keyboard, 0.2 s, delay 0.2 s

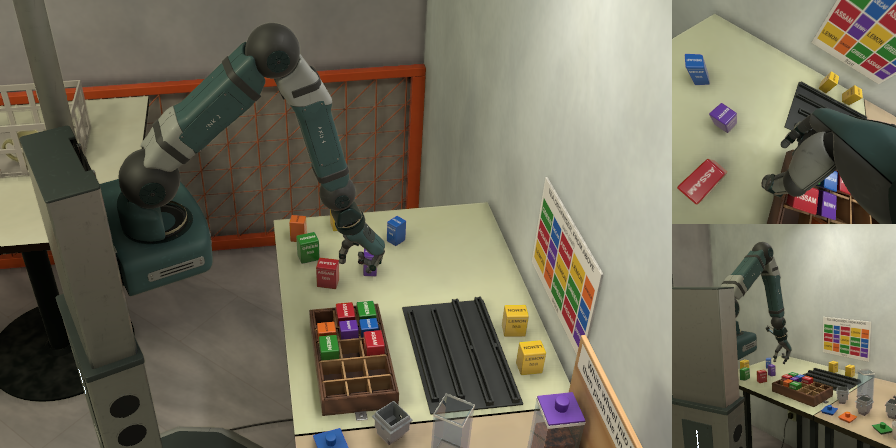R 28 1226 1469, -33 93 19, 93 35 -11, 32, tips 15 15 124, 15 79 126, 6 44 74. Base. Camera 1356, -1 60 80, 100 2 0

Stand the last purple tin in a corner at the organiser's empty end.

> d4 w19 k3 q14 l7
